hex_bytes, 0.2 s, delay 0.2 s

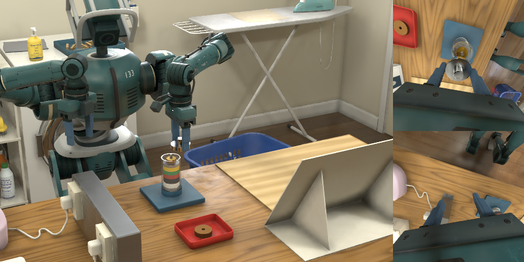R -333 696 1650, -1 100 0, 55 1 83, 66. L -47 726 1677, 0 100 2, -44 -1 90, 57. Base. Camera 902, 0 38 92, 100 0 0

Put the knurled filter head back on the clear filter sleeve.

80080080080080080065B82080680E80080080091F800800800
